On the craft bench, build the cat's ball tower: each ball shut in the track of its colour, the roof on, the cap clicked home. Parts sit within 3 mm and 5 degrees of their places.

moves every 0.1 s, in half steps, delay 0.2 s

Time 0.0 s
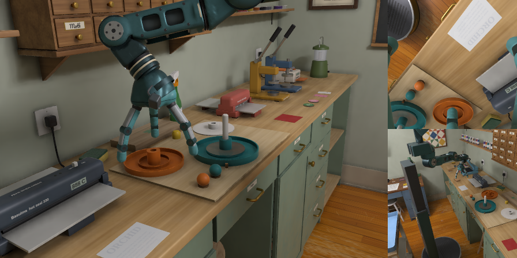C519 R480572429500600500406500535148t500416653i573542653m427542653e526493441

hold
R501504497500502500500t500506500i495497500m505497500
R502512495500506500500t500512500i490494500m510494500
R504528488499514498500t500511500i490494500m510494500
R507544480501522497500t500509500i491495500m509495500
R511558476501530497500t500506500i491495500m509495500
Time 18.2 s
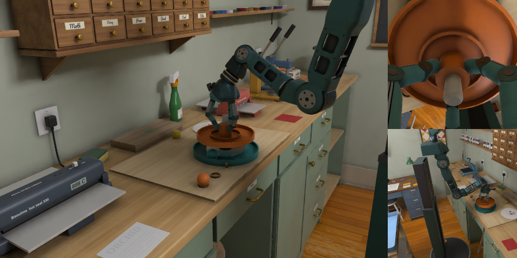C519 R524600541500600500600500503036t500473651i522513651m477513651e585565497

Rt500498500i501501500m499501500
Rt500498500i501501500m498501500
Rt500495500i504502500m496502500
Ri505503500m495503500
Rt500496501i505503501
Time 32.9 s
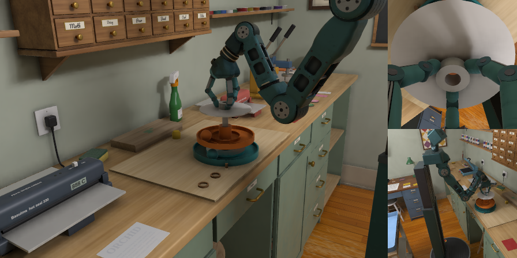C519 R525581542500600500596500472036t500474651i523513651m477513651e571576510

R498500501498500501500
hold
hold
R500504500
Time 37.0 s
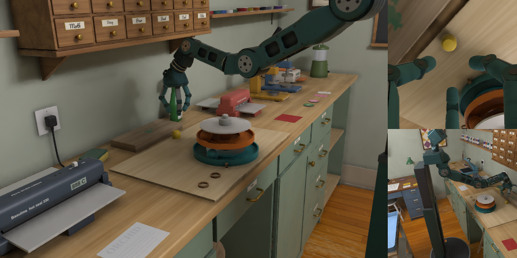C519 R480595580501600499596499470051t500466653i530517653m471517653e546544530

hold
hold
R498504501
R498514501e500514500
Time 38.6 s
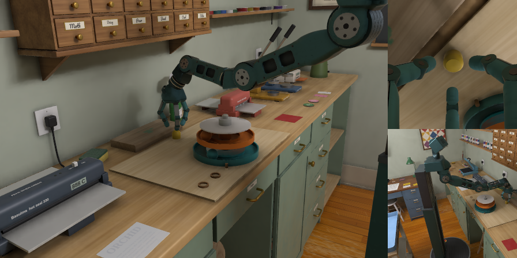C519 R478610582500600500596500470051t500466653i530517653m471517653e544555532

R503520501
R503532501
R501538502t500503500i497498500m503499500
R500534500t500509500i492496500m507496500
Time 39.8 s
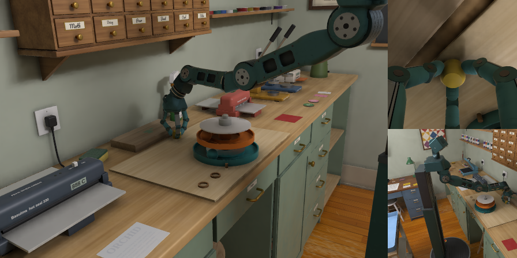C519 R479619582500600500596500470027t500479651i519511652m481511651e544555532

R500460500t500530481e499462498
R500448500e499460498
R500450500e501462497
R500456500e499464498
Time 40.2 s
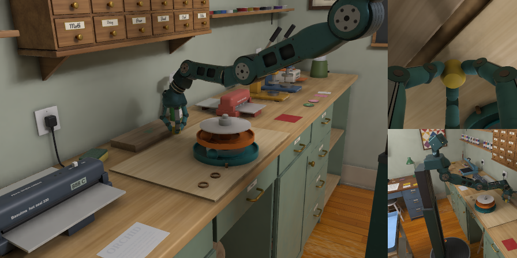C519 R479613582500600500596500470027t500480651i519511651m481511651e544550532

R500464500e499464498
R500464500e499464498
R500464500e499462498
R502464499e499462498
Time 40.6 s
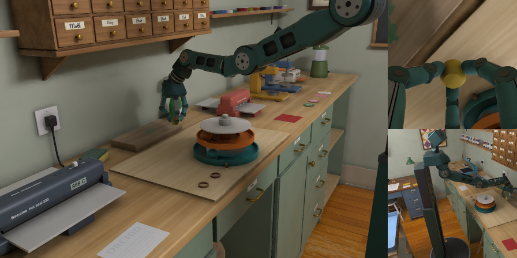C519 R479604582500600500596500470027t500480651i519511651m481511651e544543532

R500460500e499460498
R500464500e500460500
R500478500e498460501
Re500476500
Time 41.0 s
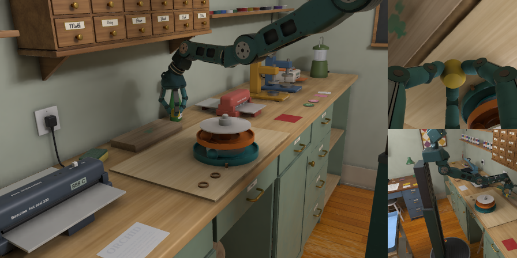C519 R479595582500600500596500470027t500480651i519511651m481511651e544532532

hold
hold
hold
hold
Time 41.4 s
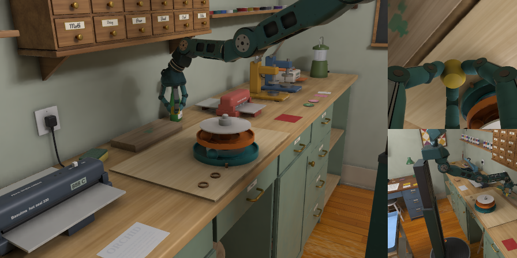C519 R479595582500600500596500470027t500480651i519511651m481511651e544529533

R508496492
R517492484
R534488468
R548482458
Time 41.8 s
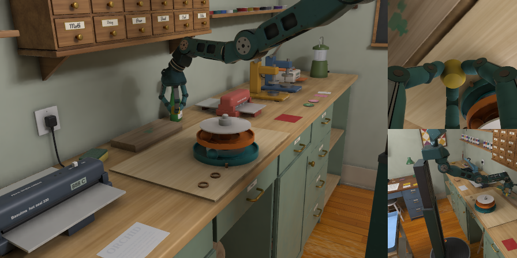C519 R480594581500600500596500470027t500480651i519511651m481511651e545531532

R561478444
R571474438
R577474431
R577472431
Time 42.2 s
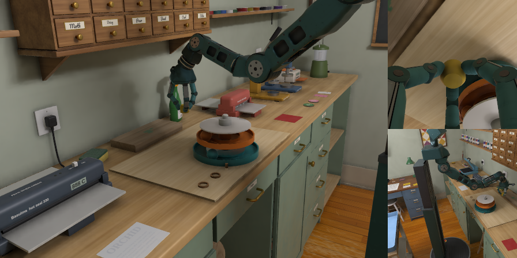C519 R492589570499600500596501470027t500480651i519511651m481511651e556552522

R575472432499498498500
R576472433
R574474434
R572476435
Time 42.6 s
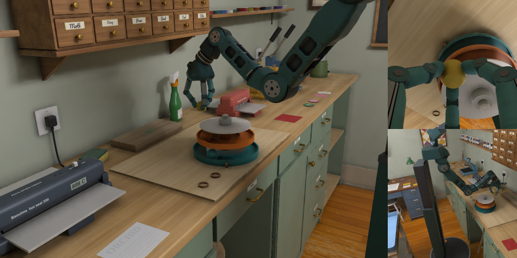C519 R506584557499600501596501471027t500480651i519511651m481511651e564561515

R563484443
R552492452
R534502468
R519510483
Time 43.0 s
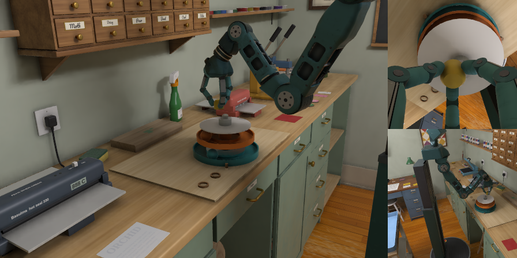C519 R521580544499600501596501471027t500480651i519511651m481511651e572567507

R507508495
R502504499
hold
hold
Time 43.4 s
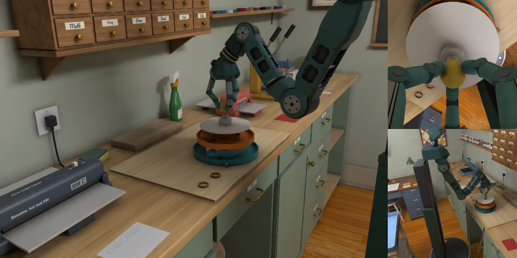C519 R524581541500600500596500471027t500480651i519511651m481511651e576570504

R498508501
R498516501
R498520501
R498520501
R500520500
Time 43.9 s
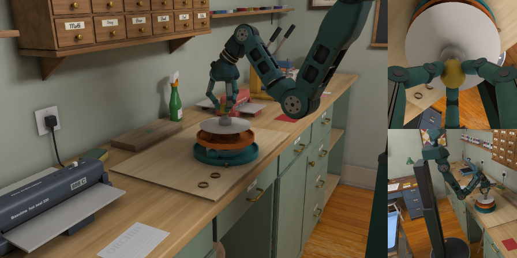C519 R524584541500600500596500471027t500480651i519511651m481511651e577570503

R500516500
R500516500
R500518500
R500520500
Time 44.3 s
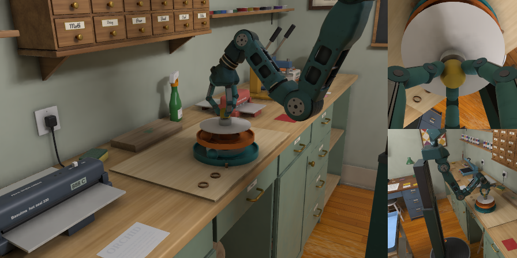C519 R524587541500600500596500471027t500480651i519511651m481511651e579571501

R500526500t500530482i462479469m538479471
R500532500
R500536500
R499536498
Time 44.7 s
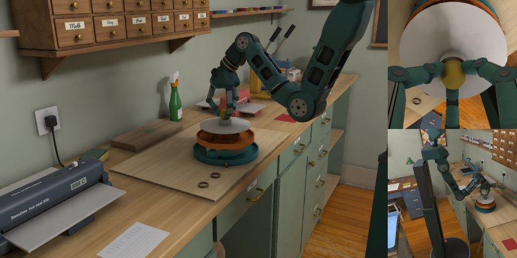C519 R524589541499600501596501471026t500480651i519511651m481511651e580572500

Ri464479472
hold
hold
R499514498
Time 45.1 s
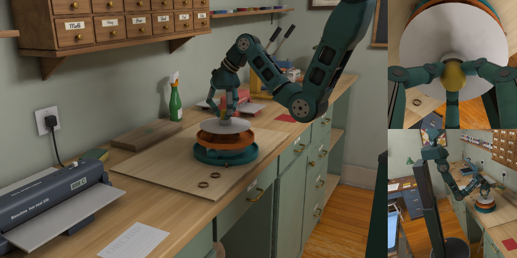C519 R524589541498600502596503471025t500481650i518510650m481511650e580572500

R499500498
R499498498
R499498498
hold
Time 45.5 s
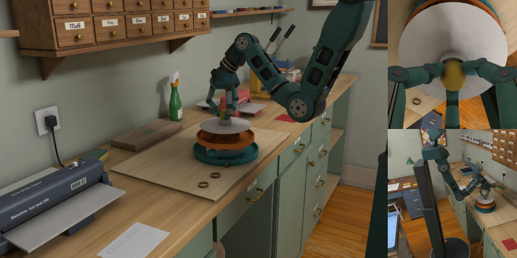C519 R524589541500600500596500471025t500481650i518511650m481511651e580572500

hold
Rt500525486i468482477m532482477
R499498498t500519490i474485484m526485484
R499496498t500513494i481489490m519489490
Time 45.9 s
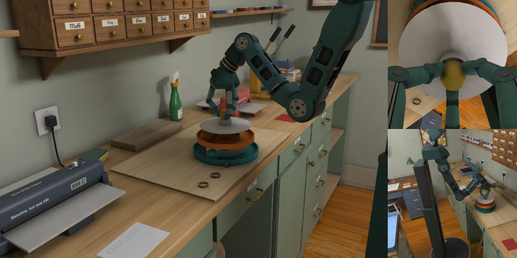C519 R524589541500600500596500471026t500480650i518511650m481511651e580572500

R499494498t500507498i488493495m512493495
R499492498t500505498i491495496m509495496
R499492498t500504499i493496497m507496497
Rt500503499i494497497m505497497
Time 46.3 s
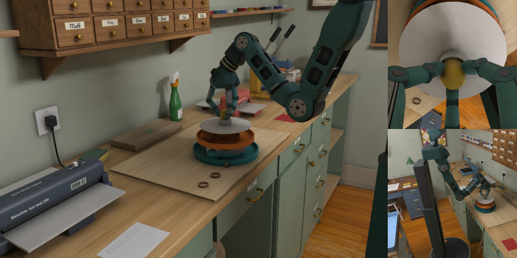C519 R524588541500600500596500471028t500479651i520511652m480512652e579572501

Rt500502499i495497498m504498498
R500494500t500501499i496498498
Rt500501500i496498499m503498499
Rt500501500i497498499m502499499
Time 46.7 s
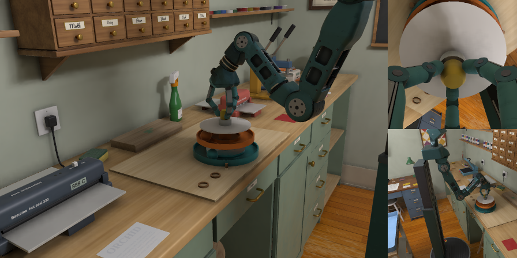C519 R524588541500600500596500471030t500478652i521512652m479512652e579571501

R500496500t500501500i499499500m501500500
R500496500t500500499i500500499m499500500
R500496500t500499500i501500500
R500494500t500498500i501501500m498501500
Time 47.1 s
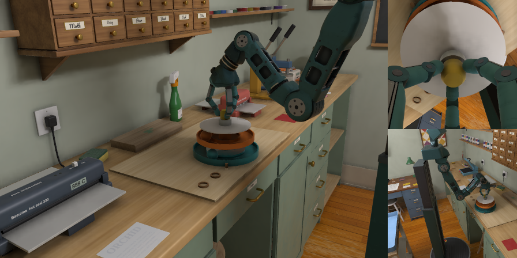C519 R524587541500600500596500471032t500477652i522512653m478513653e579571501

R500486500t500497500i502501500
R500476500t500493500i505503500m495503500
R502466504500502500500t500488501i510506500m491505500
R506460510500506500500t500484501i513508500m487508500
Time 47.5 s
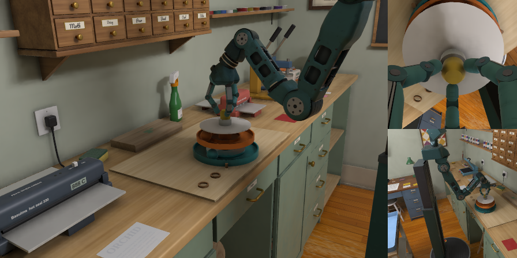C519 R524585541500600500596500471036t500475652i523513652m477514653e578571502

R518464532500510500500t500482500i515509500m485509500
R530472555499514498500t500482500i516509500m484509500
R541478576499518498500t500482500i516509500m484509500
R548482588500520500500t500483500i516509500m484510500
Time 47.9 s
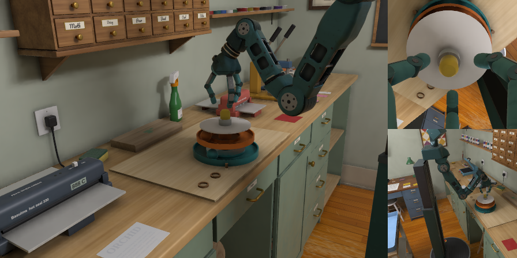C519 R526578545500600500594500466072t500455653i538522653m462522653e575569506

R549484592500522500500t500483500i516509500m484510500
R548484588500522500500t500486500i513508500m487508500
R541484576502518499500m492505499
R534488561502514499500i504502499
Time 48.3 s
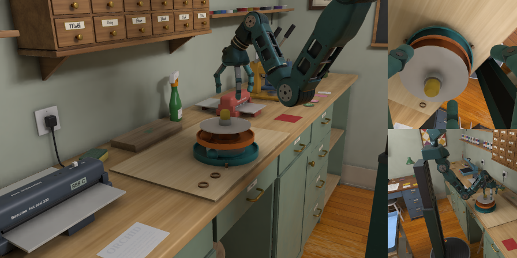C519 R538573566500600499587500451122t500431653i560534653m440535653e577564519

R524492542502510499500
R513494527
R505498513500502500500
hold
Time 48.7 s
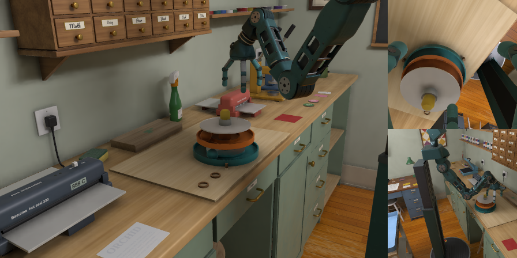C519 R543571575500600500583500445130t500427653i563537652m437537652e578561524

hold
hold
hold
hold
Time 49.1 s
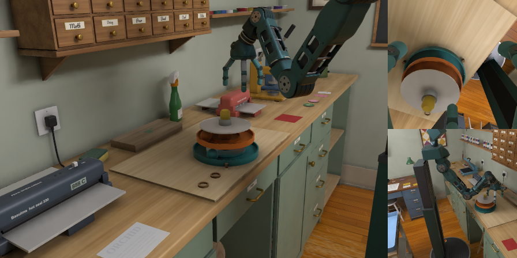C519 R543571576500600500583500444130t500427653i563537652m437537652e579561525

hold
hold
hold
hold
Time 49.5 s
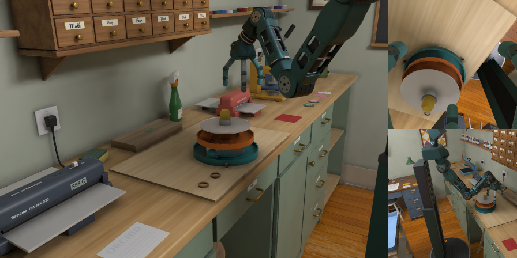C519 R543571576500600500583500444130t500427653i563537652m437537652e579561525

hold
hold
hold
hold
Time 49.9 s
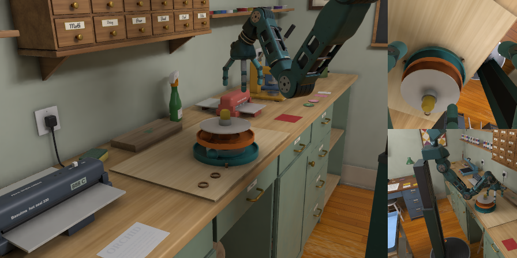C519 R543571576500600500583500444130t500427653i563537652m437537652e579561525

done
